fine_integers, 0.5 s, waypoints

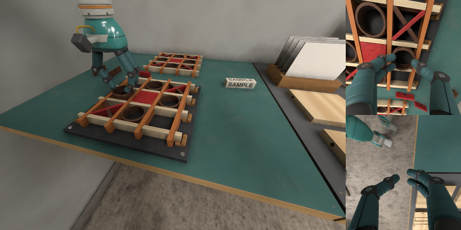R 313 -101 920, 0 1 -100, 86 51 0, 15, tips 0 -17 145, 12 15 147, -12 16 146. L 302 370 882, 1 1 -100, -52 85 1, 32, tips 0 25 146, 12 -24 146, -12 -24 147. Base. Head 42 42. Camera 170 56 1045, 55 50 -67, 67 -74 0
31323,-10075,91988,-15467,-27317,-97,1524,0,-1677,14494,1151,1545,14654,-1151,1569,14649,30153,36970,88178,-8441,30167,131,3209,0,2534,14550,1151,-2381,14633,-1151,-2389,14652,0,0,0,7346,7307

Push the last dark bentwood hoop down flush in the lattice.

31350,-10098,91975,-15497,-27315,-67,1536,0,-1681,14489,1152,1545,14698,-1152,1590,14683,30145,36986,87027,-8444,30170,143,3285,0,2563,14559,1152,-2438,14649,-1152,-2439,14666,23,1,1,7328,7302
